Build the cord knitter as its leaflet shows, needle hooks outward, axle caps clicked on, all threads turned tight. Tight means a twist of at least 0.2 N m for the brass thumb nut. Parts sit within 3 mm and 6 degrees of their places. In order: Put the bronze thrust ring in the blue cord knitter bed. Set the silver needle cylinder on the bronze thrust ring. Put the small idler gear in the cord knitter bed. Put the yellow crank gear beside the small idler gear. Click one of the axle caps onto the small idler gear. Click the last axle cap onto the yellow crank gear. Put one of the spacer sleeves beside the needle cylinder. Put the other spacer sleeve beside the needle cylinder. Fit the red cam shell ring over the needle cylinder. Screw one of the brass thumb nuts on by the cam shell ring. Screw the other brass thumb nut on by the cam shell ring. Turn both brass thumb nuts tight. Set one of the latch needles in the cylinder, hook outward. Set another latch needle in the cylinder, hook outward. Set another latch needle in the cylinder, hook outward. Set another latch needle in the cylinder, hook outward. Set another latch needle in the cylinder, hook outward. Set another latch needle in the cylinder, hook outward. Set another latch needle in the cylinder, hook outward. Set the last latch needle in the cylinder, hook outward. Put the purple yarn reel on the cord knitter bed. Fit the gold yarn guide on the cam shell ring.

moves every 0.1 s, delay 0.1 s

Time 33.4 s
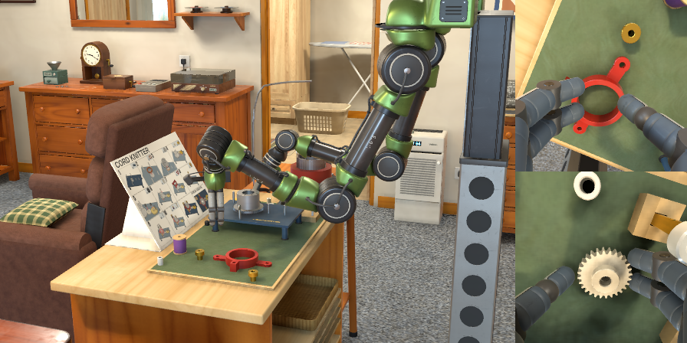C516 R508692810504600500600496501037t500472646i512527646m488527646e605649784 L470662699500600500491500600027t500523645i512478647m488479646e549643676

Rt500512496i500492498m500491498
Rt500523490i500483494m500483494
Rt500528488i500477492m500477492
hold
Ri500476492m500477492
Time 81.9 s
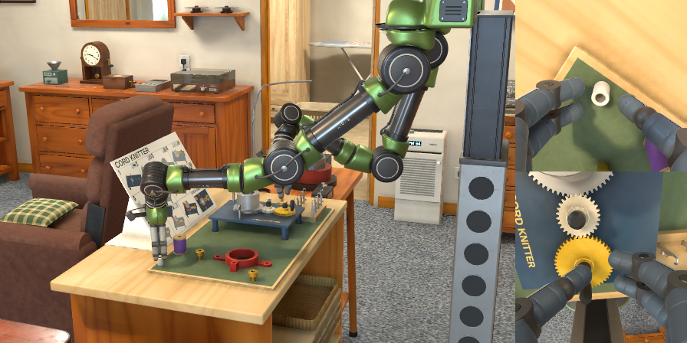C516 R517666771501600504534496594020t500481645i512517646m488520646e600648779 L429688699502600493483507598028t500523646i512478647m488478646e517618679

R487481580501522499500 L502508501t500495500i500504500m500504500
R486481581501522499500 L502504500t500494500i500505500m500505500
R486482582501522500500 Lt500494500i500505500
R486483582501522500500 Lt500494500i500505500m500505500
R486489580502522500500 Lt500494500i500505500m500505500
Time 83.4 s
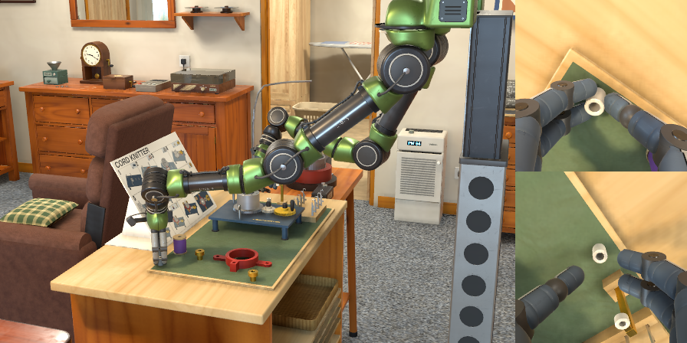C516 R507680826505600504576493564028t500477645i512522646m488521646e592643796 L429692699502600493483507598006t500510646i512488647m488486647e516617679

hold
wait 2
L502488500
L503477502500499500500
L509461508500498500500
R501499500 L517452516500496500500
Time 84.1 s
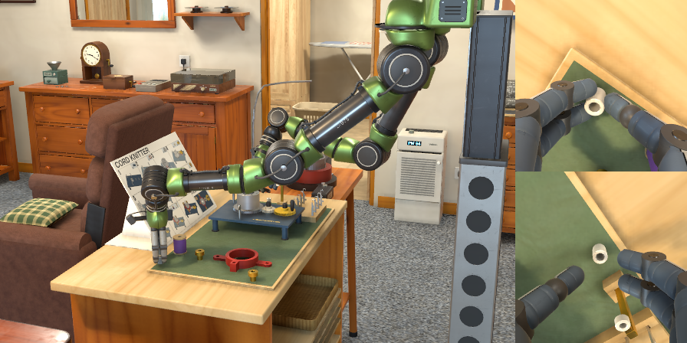C516 R507680826505600504576493564028t500477645i512522646m488521646e592643795 L429688700502600493482507598006t500510646i512488647m488486647e518619679

L529454529500494500500
L540462541500491500500i500504498
L549473550500489500500t500495498m500505498
L553481555500488500500t500494498i500505498m500506498
L554486557500488500500i500504499
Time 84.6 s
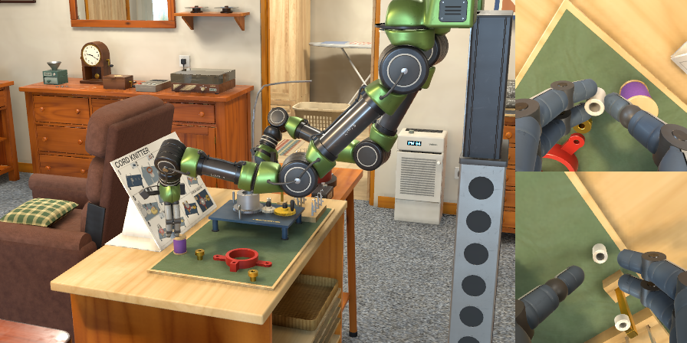C516 R507680826505600504576493564028t500477645i512522646m488521646e592643795 L439674710502600493474507596006t500510646i512488646m488486647e528629683

L554488557500488500500
L554488557500488499500
L555488556501488499500
L555488556501487499500
L554488556501487500500
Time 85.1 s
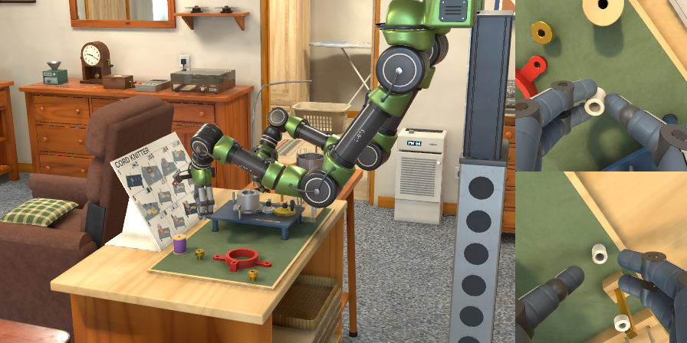C516 R507680826505600504576493564028t500477645i512522646m488521646e592643796 L462668734503600493458507590006t500510646i512488647m488486647e546639692

L552488554500488500500
L549490551500489500500
L540496541500491500500
L529502530
L517504517500496500500
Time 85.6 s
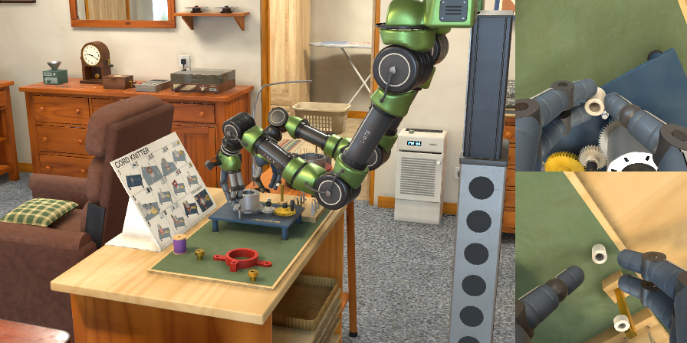C516 R507680826505600504576493564028t500477645i512522646m488521646e592643796 L481665754504600494444507583006t500510646i512488647m488486647e555642697

hold
hold
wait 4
L501500498
L501500497
hold
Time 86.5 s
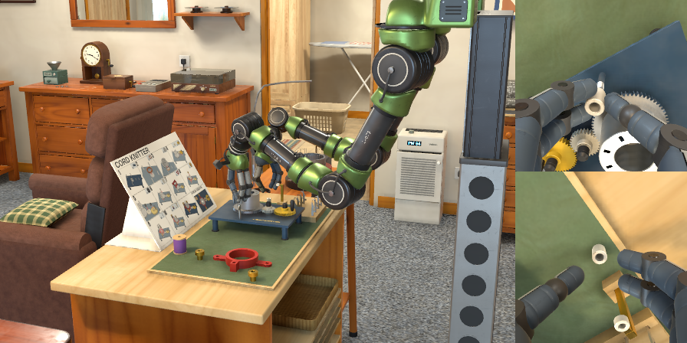C516 R507680826505600504576493564028t500477645i512522646m488521646e592643796 L484666757504600494442507581006t500510646i512488647m488486647e556642698

hold
hold
hold
L499501500
L498502501
L498504501
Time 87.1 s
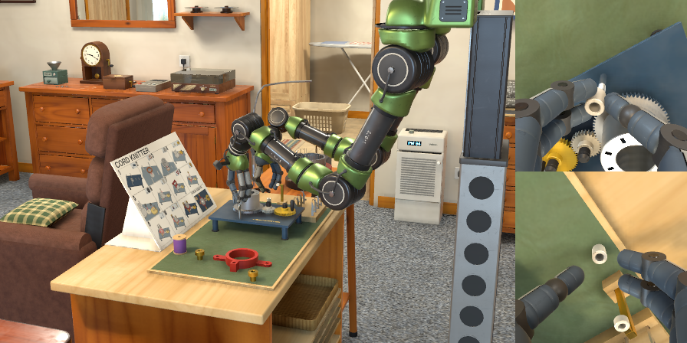C516 R507680826505600504576493564028t500477645i512522646m488521646e592643796 L484667756504600494442507581006t500510646i512488647m488486647e556642698

L500507501
L501511500
L501515500
L501518499
L501520499
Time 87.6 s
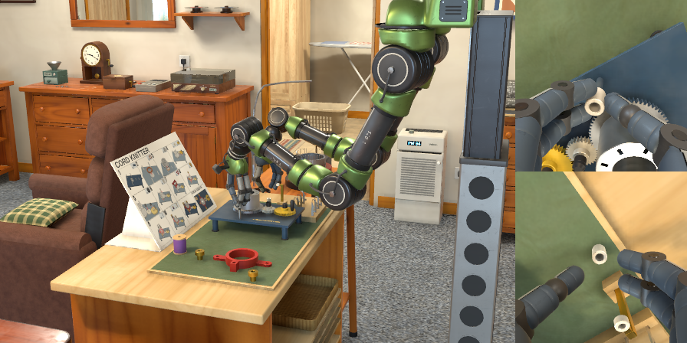C516 R507680826505600504576493564028t500477645i512522646m488521646e592643796 L483671757504600494442507581006t500510646i512488647m488486647e556642697

L501520499
L500519499
L500515499
L501511499t500496499m500504499
Lt500499500i500501500m500501500
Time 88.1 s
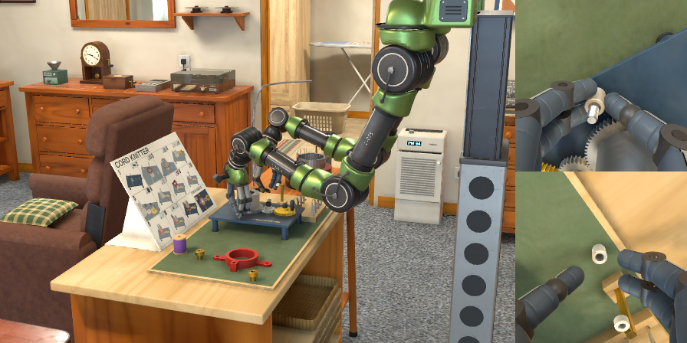C516 R507680826505600504576493564028t500477645i512522646m488521646e592643796 L483678757504600494442507581006t500510646i512488647m488486647e558643696

Lt500501500i500499500m500499500
Lt500502500i500498500m500498500
Lt500503500i500496500m500497500
Lt500504500i500495500m500496500
Lt500508500i500494500m500494500
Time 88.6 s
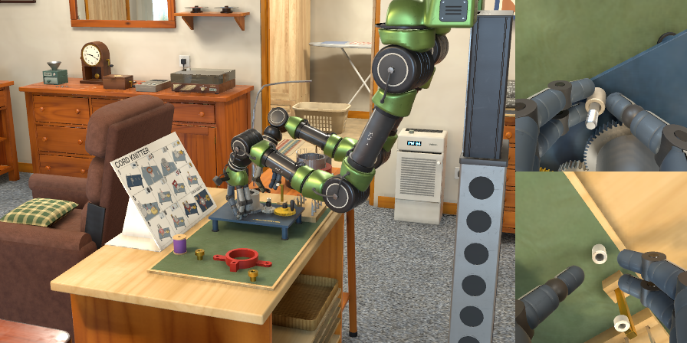C516 R507680826505600504576493564028t500477645i512522646m488521646e592643796 L483679757504600494442507581012t500513646i512485647m488483647e559644696

Li500496500m500497500
Lt500504499i500498500m500500499
hold
Lm500501500
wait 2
R501506499 L501491499
R501513498 L501482499
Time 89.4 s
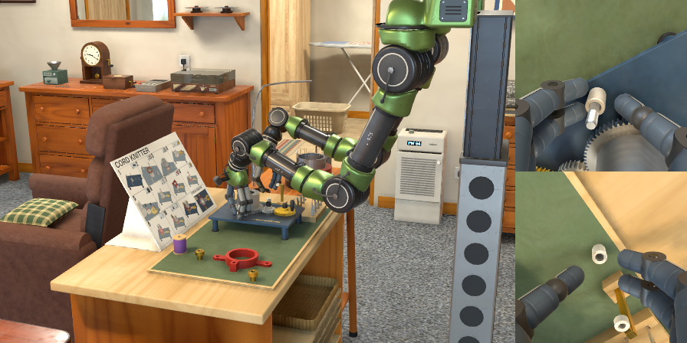C516 R507680826505600504576493564028t500477645i512522646m488521646e592643796 L483679757504600494442507581022t500520645i512481647m488481647e559644696

R501521498 L501471497
R501523498 L500466493501501500500t500504500i500496500m500496500
R501522499 L501467485501502500500t500513500i500488500m500488500
R501519499 L501471477501503500500t500520500i500480500m500480500
R501514499 L502479469501504500500t500525500i500475500m500475500
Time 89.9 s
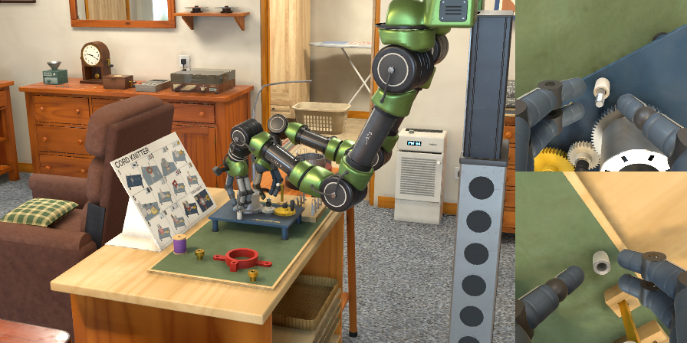C516 R507687826505600504576493564028t500477645i512522646m488521646e593644795 L483670755504600495443507582031t500525645i512477647m488477647e557643696

R501509499t500504500i500496500m500497500 L501486463501504501500t500526500i500473500m500473500
Rt500505500m500496500 L502491460501504501500t500523499i500476499m500476499
Ri500496500 L501494459501504501500t500514499i500485499m500485499
Rt500505500i500496500m500496500 L502494460500505500500t500507500
Rt500505500i500496500m500496500 L502495460501505500500
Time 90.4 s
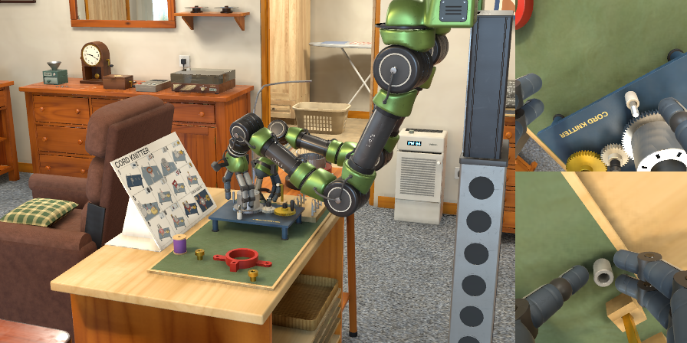C516 R507691826505600504576493564019t500482645i512518646m488518646e594644795 L483664741502600496448504585103t500561645i512441647m488441647e559645689

Rt500505500i500496500m500496500 L502495460501505500500
Rt500505500i500496500m500496500 L501496459501505501500
Rt500505500i500496500m500496500 L501496459501505501500
Rt500502500i500496500m500496500 L501495459500505501500
Ri500499500m500499500 L502495460501505500500
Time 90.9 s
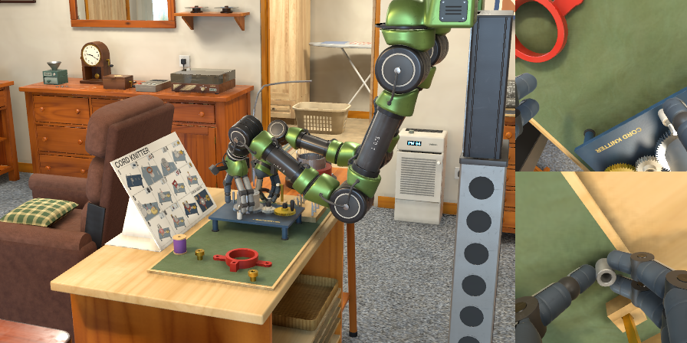C516 R507691826505600504576493564009t500488646i512513647m488514647e594644795 L483662727502600497453503588106t500562646i512439647m488440647e561647684

Rt500504498i500497499m500497499 L502495460501505500500
Rt500506497i500497498m500497498 L502495460501505500500
Rt500507497i500496498m500495498 L502496459501504501500
Rt500506498 L502496459501504501500
Ri500496499 L501496459501504501500
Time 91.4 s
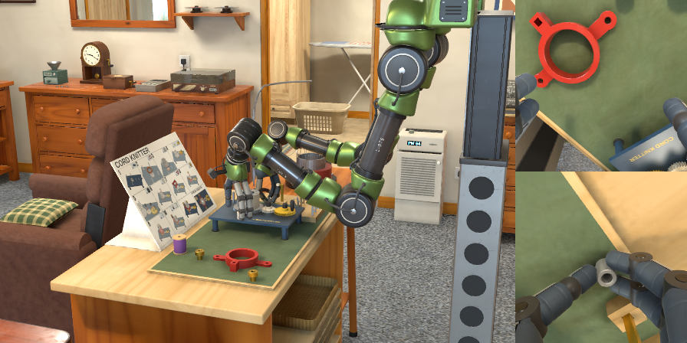C516 R507691826505600504576493564006t500489645i512512646m488513646e594644795 L483661710501600499459501591106t500562646i512439647m488440647e564648678

L501495460500505500500
L501496461500505500500
L501502468500504500500
L501509476
L502510486
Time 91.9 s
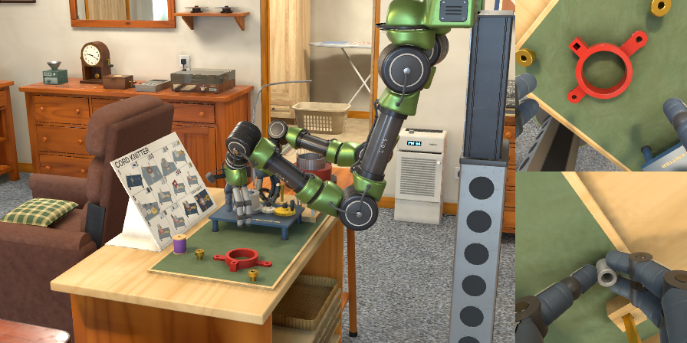C516 R507691826505600504576493564006t500489645i512512646m488513646e594644795 L483660697500600500464500593106t500562646i512439647m488440647e564648675

L502507494500501500500
hold
hold
L501500500
hold
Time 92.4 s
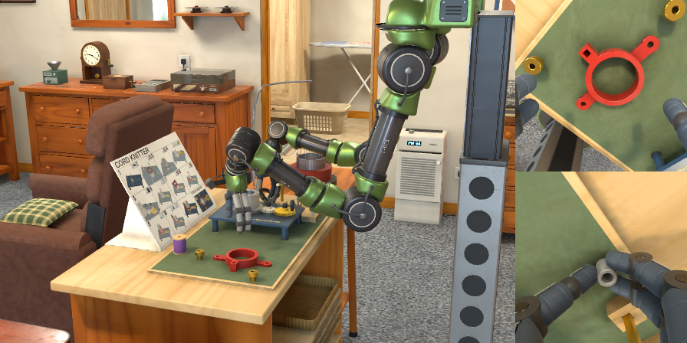C516 R507691826505600504576493564006t500489645i512512646m488513646e594644795 L484662693500600500466500594106t500562646i512439647m488440647e565648674

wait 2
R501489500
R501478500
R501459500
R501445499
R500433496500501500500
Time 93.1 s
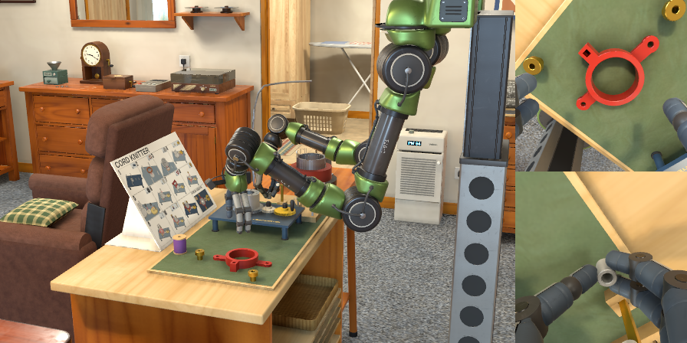C516 R507684826505600504576493564006t500489645i512512646m488513646e593644795 L484662693500600500466500594106t500562646i512439647m488440647e565648674

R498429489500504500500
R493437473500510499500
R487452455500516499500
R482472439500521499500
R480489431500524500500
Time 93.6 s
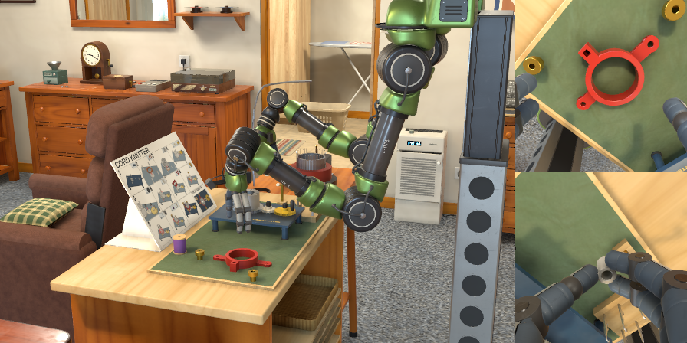C516 R504661818506600504583493556006t500490645i512512646m488513646e588641795 L484662693500600500466500594106t500562646i512439647m488440647e565648674

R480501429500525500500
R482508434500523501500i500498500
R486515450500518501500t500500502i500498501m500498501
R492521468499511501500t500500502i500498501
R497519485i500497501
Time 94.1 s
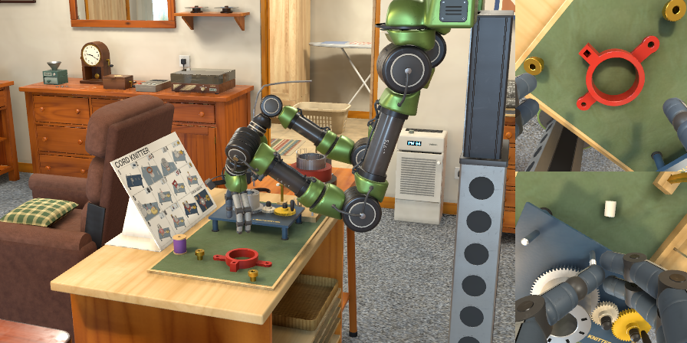C516 R497662793507600503595493529000t500494644i512508646m488508646e587642785 L483662693500600500466500594106t500562646i512439647m488440647e565648674

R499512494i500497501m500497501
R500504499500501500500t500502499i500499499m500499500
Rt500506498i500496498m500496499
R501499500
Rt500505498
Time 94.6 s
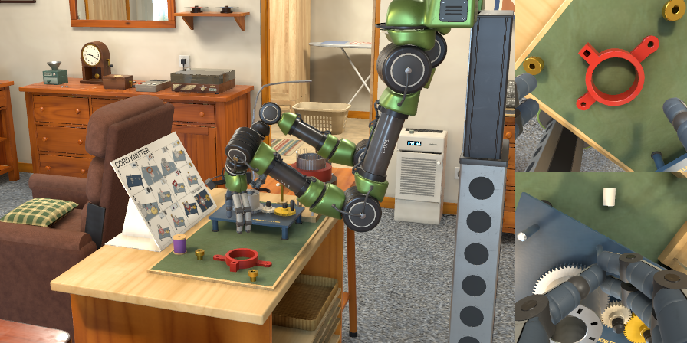C516 R496666791507600502596493526000t500496645i512505646m488506646e588643783 L483662693500600500466500594106t500562646i512439647m488440647e565648674

Rt500502499i500498499m500499499
R502494501t500499500i500501500m500501500
R502487502501500501500t500491501i500508501m500508501
R507485511506501503500t500483501i500515501m500515501
R514491523512502506500t500482500i500516500m500515500
R521499533518504509500
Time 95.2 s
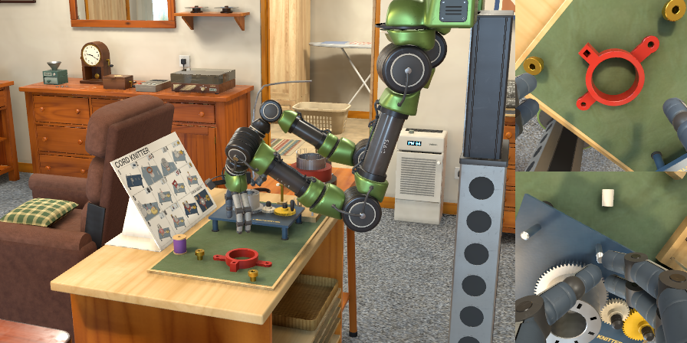C516 R496664792506600503596493526007t500488646i512512647m488512647e588643783 L483662693500600500466500594106t500562646i512439647m488440647e565648674

R525505540522505510500t500494500
R523506538521505510500
R519505532518504508500
R513503521513502505500
R508502512
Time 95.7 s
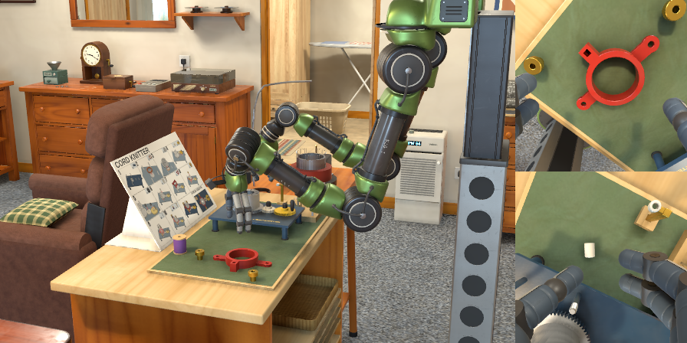C516 R504665806495596529598499519030t500476646i512523646m488522647e602648781 L484662693500600500466500594106t500562646i512439647m488440647e565648674

hold
hold
hold
hold
R496508499494497498500
R491518499488493496500
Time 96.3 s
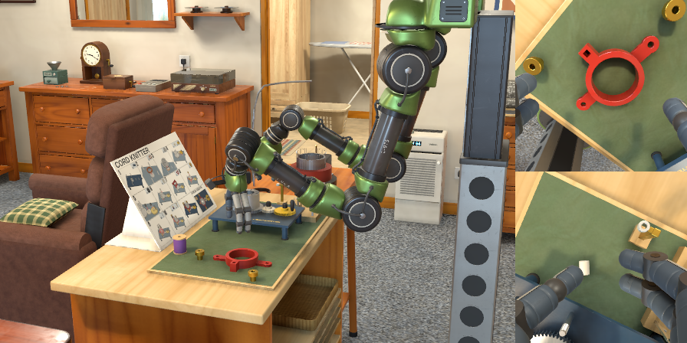C516 R506665809494594534598500518030t500476646i512523646m488522647e604649781 L483662693500600500466500594106t500562646i512439647m488440647e565648674

R483531500479488492500
R478540501473485489500
R480541501475486489500
R485536500481489492500
R493524500489494496500
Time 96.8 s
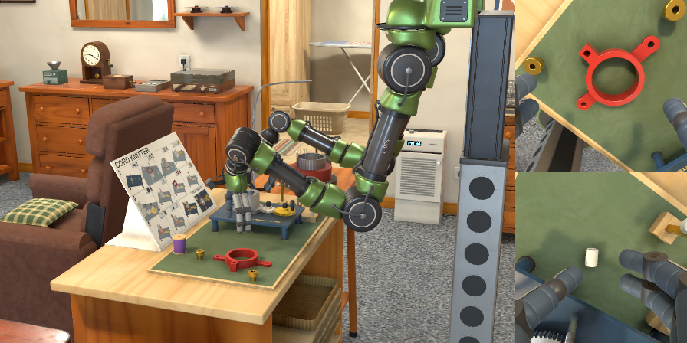C516 R499678808502600507594495534030t500476646i512523646m488522647e593645787 L483662693500600500466500594106t500562646i512439647m488440647e565648674

R498512499
hold
hold
hold
hold
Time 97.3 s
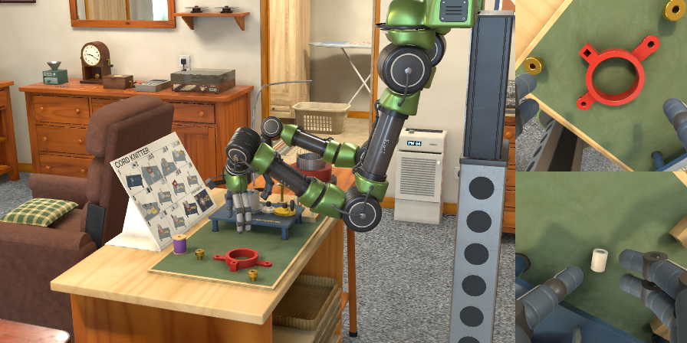C516 R498683807505600500592496538030t500476646i512523646m488522647e592644788 L484662693500600500466500594106t500562646i512439647m488440647e565648674

R500505500
R500510499500500499500
R501516499
R501518499
R501517500
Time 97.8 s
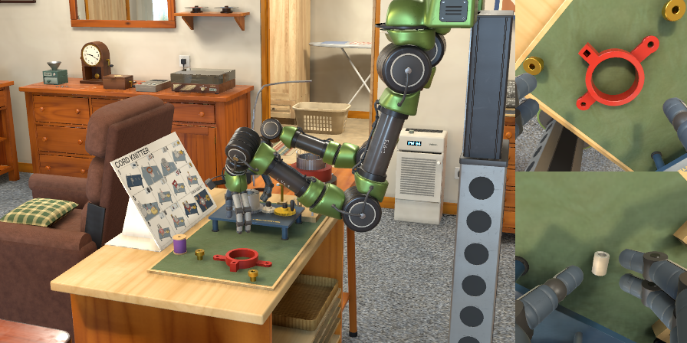C516 R497686807505600500592495538030t500476646i512523646m488522647e592644788 L484662693500600500466500594106t500562646i512439647m488440647e565648674

R501516500
R501513500
R501511500
R501508500
hold
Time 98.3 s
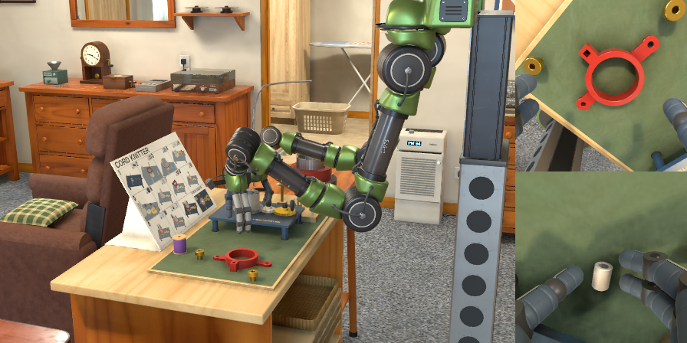C516 R497692807506600500592495538030t500476646i512523646m488522647e593644788 L484662693500600500466500594106t500562646i512439647m488440647e565648674

hold
R502502500
Rt500504500i500496500m500496500
Rt500505500i500495500m500495500
Rm500495500
Rt500505500i500495500m500495500
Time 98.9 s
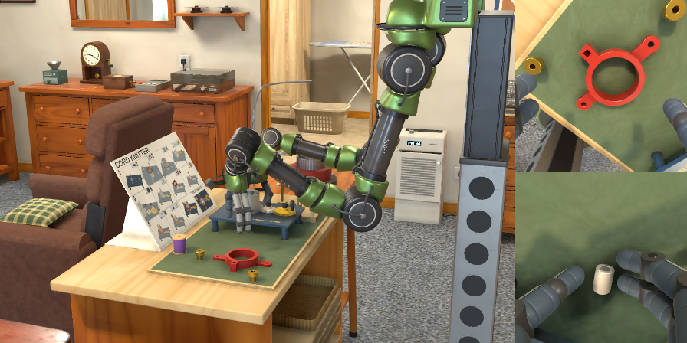C516 R497692807505600500592495538026t500478646i512521646m488520647e593644788 L484662693500600500466500594106t500562646i512439647m488440647e565648674

Rt500506500i500495500m500495500
Ri500495500m500495500
Rt500506500i500495500m500495500
Rt500506499i500495500m500495500
Rt500507499i500495500m500495500
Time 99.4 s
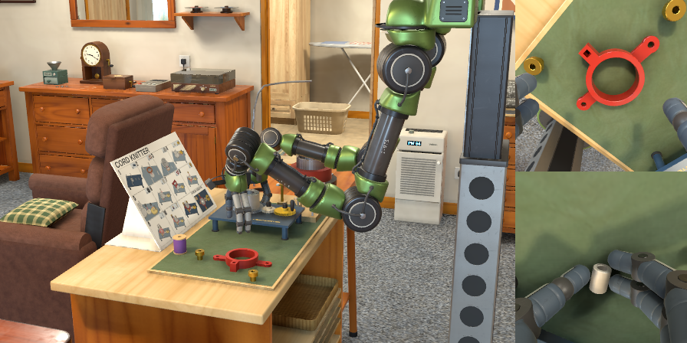C516 R497692807505600500592496538014t500482646i512514647m488513647e593645788 L484662693500600500466500594106t500562646i512439647m488440647e565648674

Rt500502499i500495500m500499500
Ri500495500
Ri500495500
Rt500504499i500499499m500496498
Rt500506498i500499498m500494498
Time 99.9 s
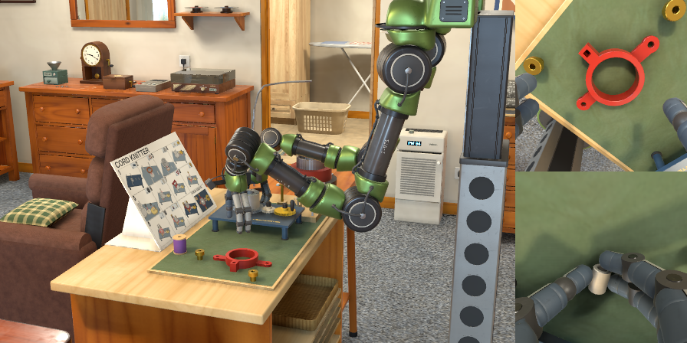C516 R497692807505600500592495538008t500484645i512507647m488512647e593645788 L484662693500600500466500594106t500562646i512439647m488440647e565648674

Ri500500499
R502501500500500500500
Rt500504499
R502499500
R502497500
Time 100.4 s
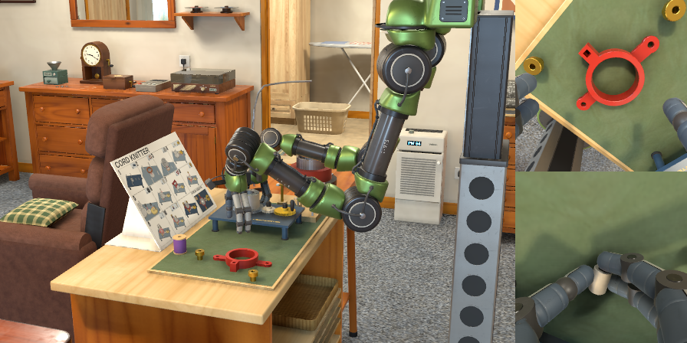C516 R497692807505600500592495538006t500486645i512506645m488512647e593645788 L483662693500600500466500594106t500562646i512439647m488440647e565648674

R502493500
R501490500
R501487500
R501486500
R501485500
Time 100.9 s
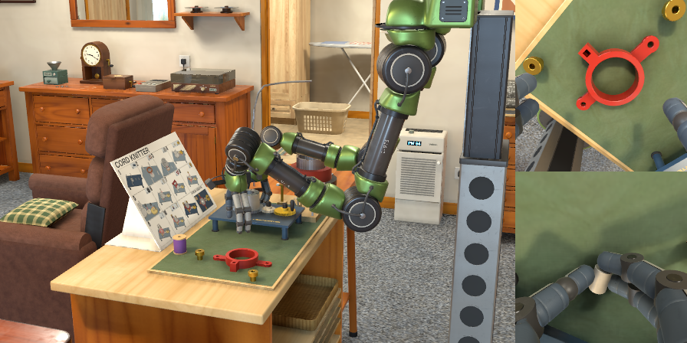C516 R497690807505600500592495538006t500486645i512506645m488512647e593645788 L483662693500600500466500594106t500562646i512439647m488440647e565648674

R501484500
R501483500
R501484500
R501488500
hold
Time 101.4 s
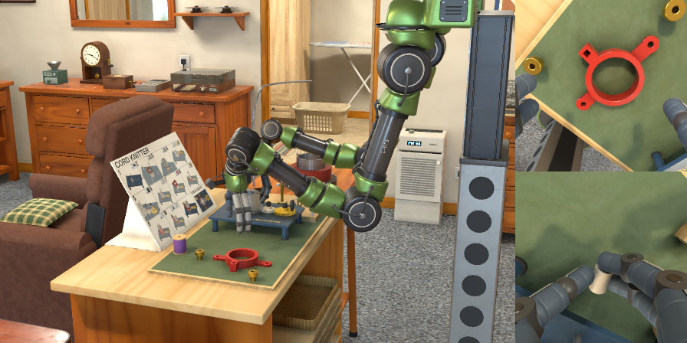C516 R498684807505600500592495538006t500486645i512506645m488512647e592644788 L484662693500600500466500594106t500562646i512439647m488440647e565648674

hold
hold
hold
R499496502504489503500
R498493504508479507500
R498490506512469510500
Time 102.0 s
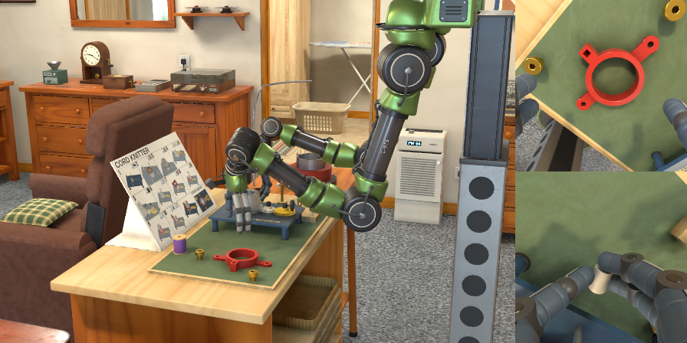C516 R497683807505600501592495539006t500486645i512506645m488512647e592644788 L483662693500600500466500594106t500562646i512439647m488440647e565648674

R498489507514464513500
R498488508515463514500
R498489509515462516500
R498488509515462517500
R498488510515462517500
